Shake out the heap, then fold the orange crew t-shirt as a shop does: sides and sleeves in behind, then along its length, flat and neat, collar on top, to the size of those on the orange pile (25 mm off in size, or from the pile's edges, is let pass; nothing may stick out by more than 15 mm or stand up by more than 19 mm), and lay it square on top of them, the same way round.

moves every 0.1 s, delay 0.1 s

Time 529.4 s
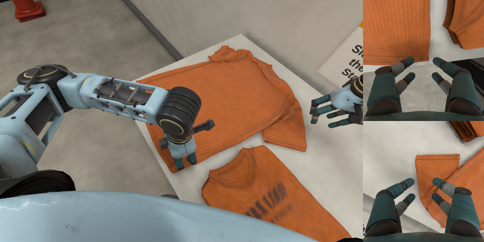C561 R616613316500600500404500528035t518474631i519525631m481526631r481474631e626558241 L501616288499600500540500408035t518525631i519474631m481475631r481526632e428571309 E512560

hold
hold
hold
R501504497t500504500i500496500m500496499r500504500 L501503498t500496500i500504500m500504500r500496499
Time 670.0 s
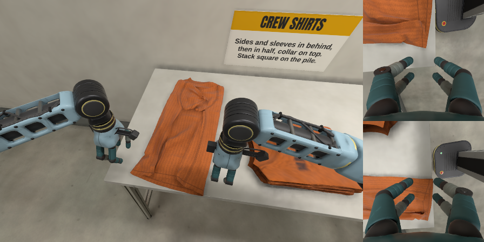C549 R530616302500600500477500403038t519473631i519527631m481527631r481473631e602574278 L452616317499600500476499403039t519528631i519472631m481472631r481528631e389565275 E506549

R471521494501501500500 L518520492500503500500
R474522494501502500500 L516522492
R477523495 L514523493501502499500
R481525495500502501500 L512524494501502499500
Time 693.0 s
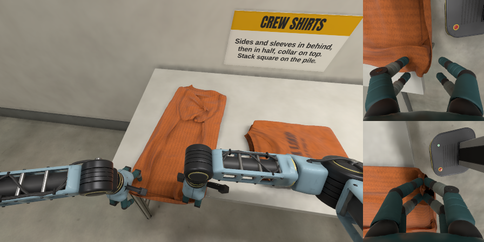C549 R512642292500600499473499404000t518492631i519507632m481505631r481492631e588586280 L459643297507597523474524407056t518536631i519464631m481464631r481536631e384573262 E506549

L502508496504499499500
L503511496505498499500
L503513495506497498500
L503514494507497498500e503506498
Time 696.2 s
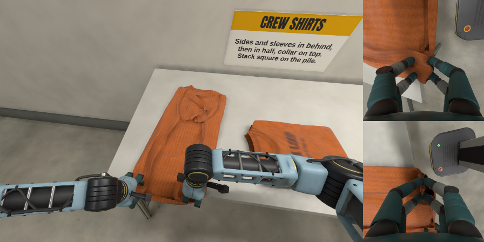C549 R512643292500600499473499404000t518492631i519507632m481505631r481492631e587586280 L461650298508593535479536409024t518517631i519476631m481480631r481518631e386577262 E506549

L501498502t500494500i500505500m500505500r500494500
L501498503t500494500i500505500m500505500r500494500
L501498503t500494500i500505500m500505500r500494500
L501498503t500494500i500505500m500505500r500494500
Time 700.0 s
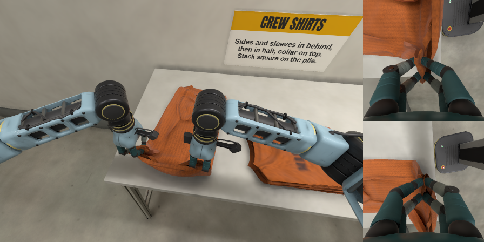C549 R517614309500600499473499404000t518494631i519508632m481504631r481492631e589572286 L466614319502600506474506404000t518501631i519485632m481490632r481506633e397570283 E506549

R508481525 L507483528496501501500
R507484522 L506486524497501501500
R506488517 L505489519498500501500
R504493510 L503493511499500500500
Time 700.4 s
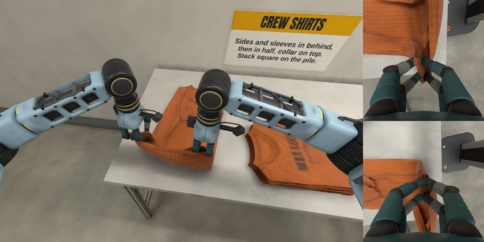C549 R519608317500600499473499404000t518494631i519508632m481504631r481492631e589565288 L468608328500600501473501404000t518501631i519485632m481490632r481506633e403569289 E506549

R502496504 L502496505
hold
hold
hold
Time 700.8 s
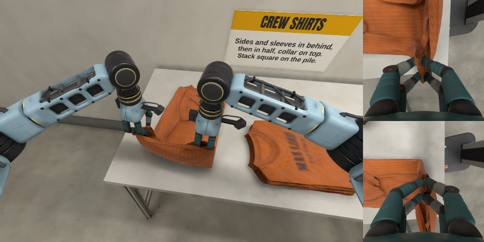C549 R520606320500600499473499404000t518494631i519508632m481504631r481492631e588564288 L468606332500600500473500404000t518501631i519485632m481490632r481506633e405568291 E506549

hold
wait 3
B505499500
B512497500
B521495500
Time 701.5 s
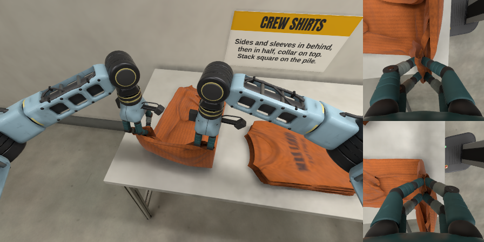C549 R520606320500600500473500404000t518494631i519508632m481504631r481492631e588564289 L468606332501600500473500404000t518501631i519485632m481490632r481506633e405568292 E506549

B528494500
B536492500
B542491499
B547490499
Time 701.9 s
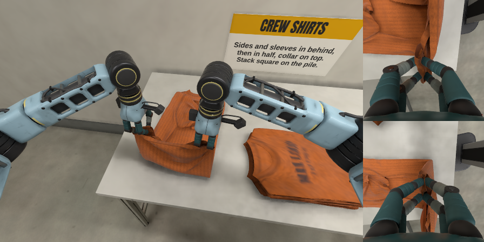C549 R520606320500600499473500404000t518494631i519508632m481504631r481492631e588564287 L468607332501600500473500404000t518501631i519485632m481490632r481506633e405568290 E506549

B551489499
B554488500
B556487500
B556487500
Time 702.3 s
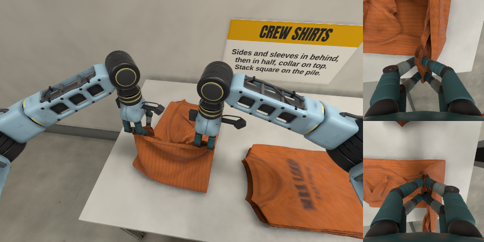C549 R520606320500600499473500404000t518494631i519508632m481504631r481492631e587564286 L468606332500600500473500404000t518501631i519485632m481490632r481506633e405568289 E506549

B555487499
B553488499
B550489500
B545490500
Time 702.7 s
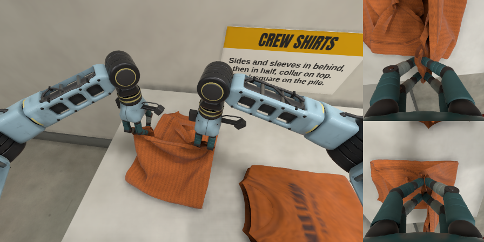C549 R520606320500600499473499404000t518494631i519508632m481504631r481492631e587564285 L468606331500600500473500404000t518501631i519485632m481490632r481506633e404568288 E506549

B539491500
B533493500
B526495500
B518496499
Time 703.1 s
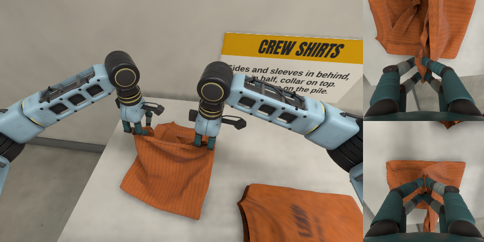C550 R520606319500600499473499404000t518494631i519508632m481504631r481492631e588564286 L468606331500600500473500404000t518501631i519485632m481490632r481506633e404568289 E506549

B509498499
hold
hold
hold
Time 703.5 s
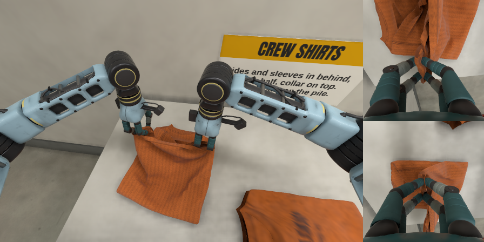C549 R520606319500600499473499404000t518494631i519508632m481504631r481492631e588564288 L468606331500600500473500404000t518501631i519485632m481490632r481506633e405568291 E506549

hold
hold
hold
hold
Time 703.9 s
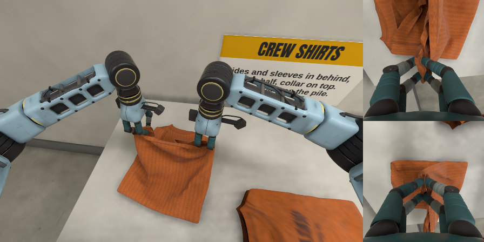C549 R520606320500600499473499404000t518494631i519508632m481504631r481492631e588564288 L468607332500600500473500404000t518501631i519485632m481490632r481506633e405568291 E506549

hold
hold
hold
hold
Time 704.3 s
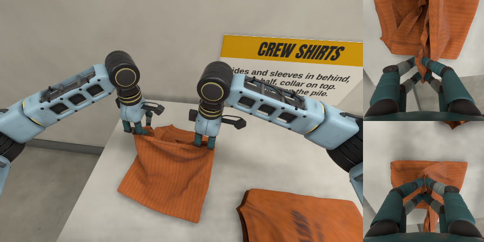C549 R520606320500600499473500404000t518494631i519508632m481504631r481492631e588564288 L468606332500600500473500404000t518501631i519485632m481490632r481506633e405568291 E506549

R501503501 L501503500
R502507504 L501506502
R504512507 L502512504
R505516510500501500500 L503516506500501500500
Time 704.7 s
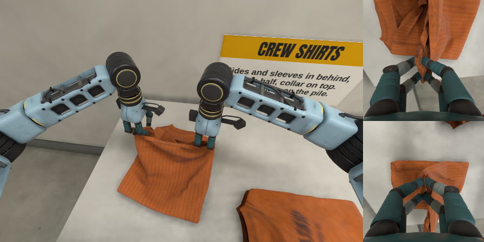C549 R520608321500600499473499404000t518494631i519508632m481504631r481492631e588565288 L468608332500600500473500404000t518501631i519485632m481490632r481506633e405568291 E506549

R505519512 L504519508
R505520513 L504519509
R505519513501501500500 L503519509500501500500
R506519513 L504519509
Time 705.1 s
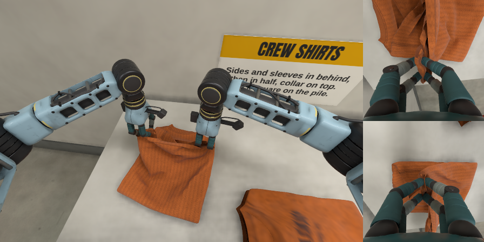C549 R522614325500600499472499404000t518494631i519508632m481504631r481492631e588567288 L470614335500600499472500404000t518501631i519485632m481490632r481506633e407570292 E506549

R506519513 L504520510501501500500
R506520512501501500500 L504520510501501500500
R505519512 L504519511
R505519513 L504519511
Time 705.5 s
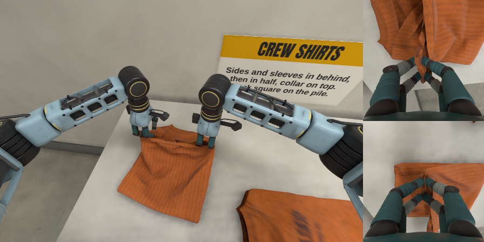C549 R523621330500600499471500404000t518494631i519508632m481504631r481492631e587569288 L471621339500600500471500404000t518501631i519485632m481490632r481506633e410573292 E506549

R505519512501501501500 L504518511501501500500
R505519512 L504519511
R505519512 L505519512
R505519513 L505519512
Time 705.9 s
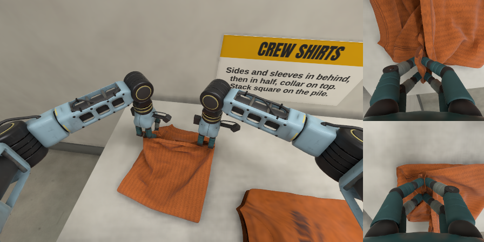C549 R525627334500600500471500404000t518494631i519508632m481504631r481492631e586571287 L472627343500600500470500405000t518501631i519485632m481490632r481506633e413575293 E506549

R505519513 L505518513500500500500
R505519512 L505518513
R505518512 L505518514
R505518512 L506518514
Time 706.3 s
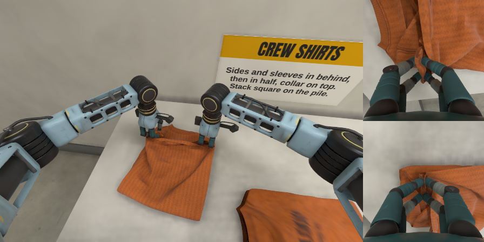C549 R526634339500600500470500404000t518494631i519508632m481504631r481492631e584573287 L473634348500600499470499405000t518501631i519485632m481490632r481506633e417577295 E506549

R506518512 L506518515
R505518511 L505518515
R504515510 L504515513
R504512508 L504511510m500534478
